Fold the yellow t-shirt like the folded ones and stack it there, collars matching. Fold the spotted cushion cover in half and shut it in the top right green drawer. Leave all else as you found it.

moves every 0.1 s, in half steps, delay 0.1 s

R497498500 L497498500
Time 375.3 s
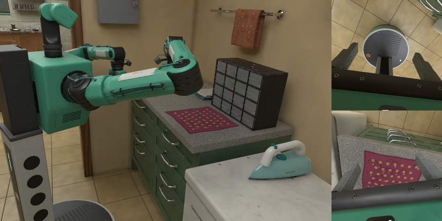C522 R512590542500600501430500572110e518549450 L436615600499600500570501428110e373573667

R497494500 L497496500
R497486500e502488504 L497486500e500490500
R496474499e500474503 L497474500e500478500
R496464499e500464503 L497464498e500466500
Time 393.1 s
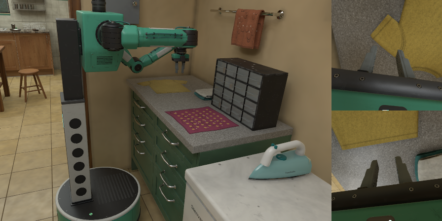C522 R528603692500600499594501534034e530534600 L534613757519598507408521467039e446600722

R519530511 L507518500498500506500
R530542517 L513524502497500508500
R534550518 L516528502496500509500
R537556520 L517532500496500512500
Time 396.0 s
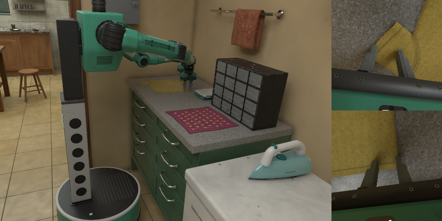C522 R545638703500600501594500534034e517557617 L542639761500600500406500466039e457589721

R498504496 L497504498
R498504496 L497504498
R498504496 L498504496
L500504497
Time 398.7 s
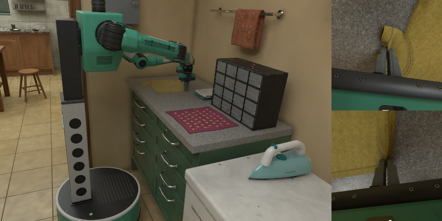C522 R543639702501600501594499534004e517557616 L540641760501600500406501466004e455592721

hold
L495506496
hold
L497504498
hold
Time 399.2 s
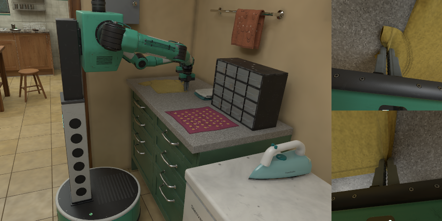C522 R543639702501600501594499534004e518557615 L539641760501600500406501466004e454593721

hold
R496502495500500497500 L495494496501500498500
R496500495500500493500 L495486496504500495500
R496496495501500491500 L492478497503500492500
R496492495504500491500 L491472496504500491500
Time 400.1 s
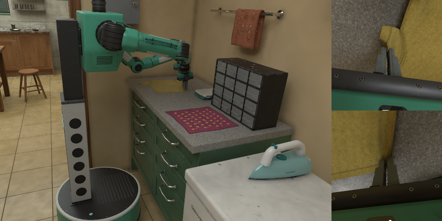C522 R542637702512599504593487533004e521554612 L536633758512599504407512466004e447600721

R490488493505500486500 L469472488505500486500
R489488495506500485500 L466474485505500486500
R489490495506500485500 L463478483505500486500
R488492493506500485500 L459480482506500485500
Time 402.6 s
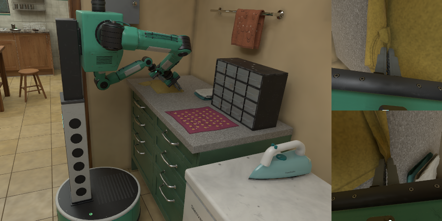C522 R532636698563574522570433525004e523546611 L502637746562575523430566474003e388630699

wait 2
R500498497499500504503 L500496497499500504510
R498496496498500506508 L500496497498500506509
R498494496497500508500 L498496499497500508500
R497496498496500512508 L497496498497500510508
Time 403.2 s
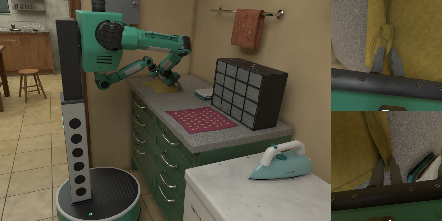C522 R532636698561576522572435526012e523546610 L502637746561576522428565474012e389630700

R497496498495500514500 L495494496496500512500
R498494496496500512507 L495494496495500514508
R498494496496500512500 L498494496495502514500
R497494498496500512505 L498494496496502512505e527496510
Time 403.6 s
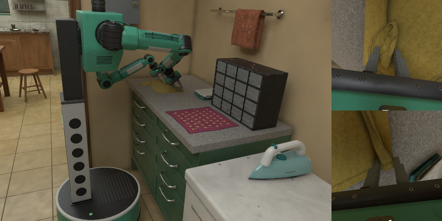C522 R532635698554582519577443528027e524545609 L501636746554582520423557472027e393629704

R497494498497500510500 L498494496496500509500
R498496496497500508500 L498496496497500508500
R498498496
hold
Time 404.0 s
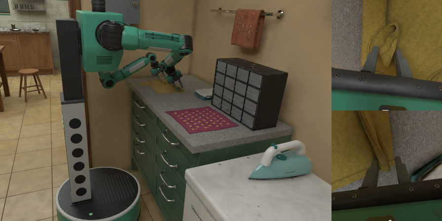C522 R532635698548586517581450529032e525545608 L501636746547586517419550471032e397628705

hold
hold
R492500494496500512500 L491498496496500509500
R484502491494500522500 L485500494493500520500
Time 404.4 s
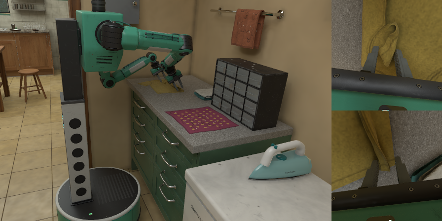C522 R531635698546587516582451530032e525545608 L501636746546587517418549471032e397628706

R484502491493500527500 L483502493491498523500
R484502491491500526500 L484502491491498523500
R481500491491500526500 L481502491492500524500
R479500492492500524500 L480500493492500521500
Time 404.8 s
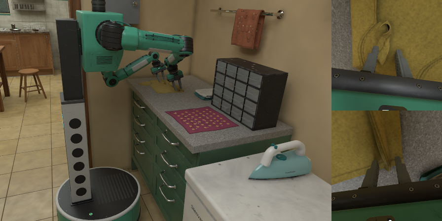C522 R528636696528595510590470532032e526546606 L497636745531595511411533468032e402626709

R477498491495500516500 L477500491495500514500
R477498488497500508500 L477498488498500506500
R477498488 L475498487
R475498490 L475496490499500502500e490506493
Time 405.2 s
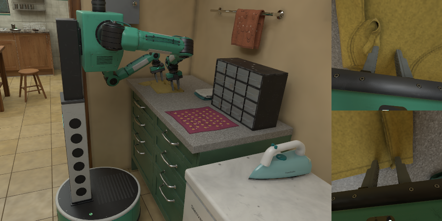C522 R523636695518598507592480533032e526548605 L493637743522597508409523467032e403625711

R475498490500500500500 L475498490
R477498488499500502500 L477498488
R477498488 L475498490500500503500
R475498490500500503500 L475498490
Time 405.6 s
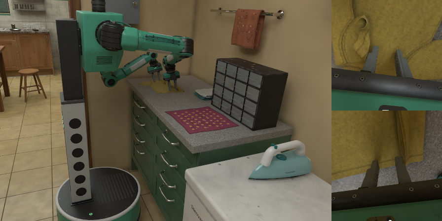C522 R518636693518598506593481533032e526548605 L487637741521597507408522467032e399626710

R475498490 L475498490
R475498490499500502500 L475498490499500502500
R483498493
L495498496
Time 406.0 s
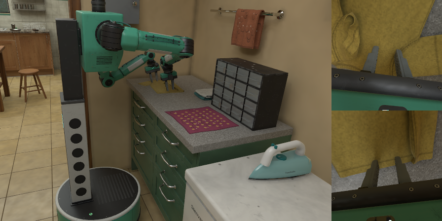C522 R513636691516598506593483533032e527548604 L482637740520598507408521467032e395627709

R500498497
hold
L500496497
R500488497e499486502 L500488497e507492498
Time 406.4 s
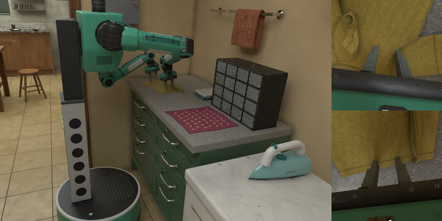C522 R513636691516598506593483533032e527548604 L482637740519598507408521467032e394627709

R500474497e499472502 L500474497e505476496
R498458499e499462502 L500458497e504460501
R497448498e500456500 L498448496e505454504
R498444496e501452498 L497444498e506454505
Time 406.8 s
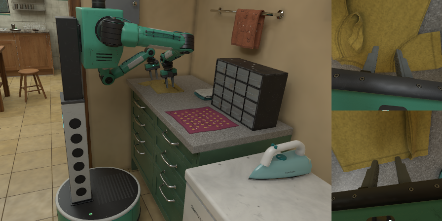C522 R513629691516598506593483533032e527542604 L483630740520598507408521467032e395622709

R500450497e501456498 L498450499e508456503
R500458497e499462502 L500458497e504458501
R498460499e499462502 L500460497e504458501
R500462497e499462502 L500460497e503458500
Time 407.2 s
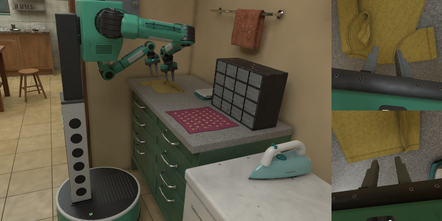C522 R513619691516598506593483533032e527532604 L483620740520598507408521467032e395613709

R500472497e499470502 L498470496e500462497
hold
hold
R500498497
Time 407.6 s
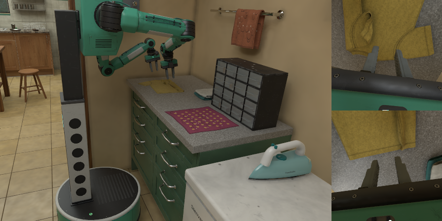C522 R513615691516598506593483533032e526525604 L482616739519598507408521467032e394606708

hold
L498496499
R496498495 L501498498500500500497
R491502496500500503500 L512502504
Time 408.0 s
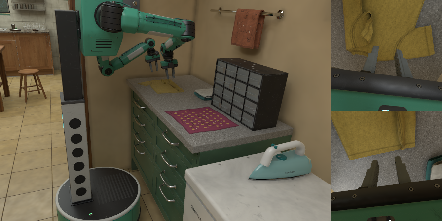C522 R513615691516598506593483533032e527526604 L482616740519598507408521467032e395606708

R488506496 L526508512500500500495
R486508495499500504500 L537514517
R482510494 L543518519503500500496
R478510494499500504500 L548518523
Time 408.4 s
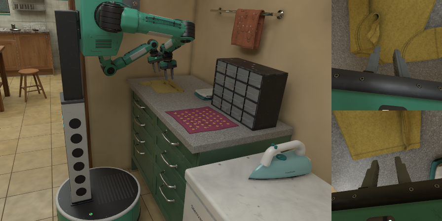C522 R511616691514599505593485533032e526527604 L489618743519598507408520467022e399605710

R476510492498500506500 L550520524500500500496e546488509
R478510494498500506500 L551520525e549486508
R478512494498500506500 L552520523501500498496e547486510
R478512494 L548518523
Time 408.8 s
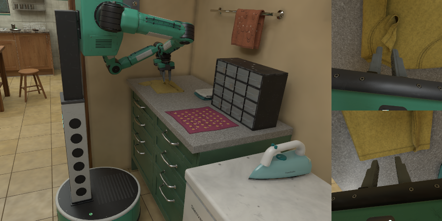C522 R506619690510599504594489533032e526529605 L500624749519598507408520467014e407603712

R480510493498500503500 L543516519
R482508494498500503500 L537514517
R486508495499500504500 L528512513
R485510494499500504500 L514516505500500500500
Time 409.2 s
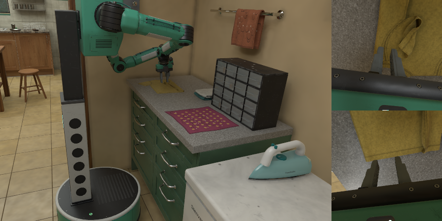C522 R502622689507600503594493533032e525531606 L510628753519598507408521467014e415600715

R481512491499500504500 L504522498499500502497
R478518489498500506500 L500526497500500503500
R478520489497500508500 L501528498500500503500
R480518490498500506500 L501528498498500503500
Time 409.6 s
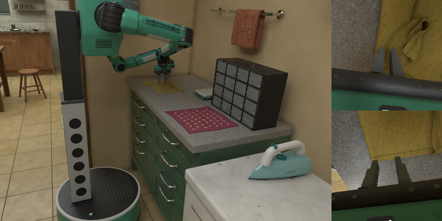C522 R499626688503600501594497533032e524534605 L511633754518598507408519467011e417599715

R483514493499500504500 L501522498
L500510497
R497500498
hold
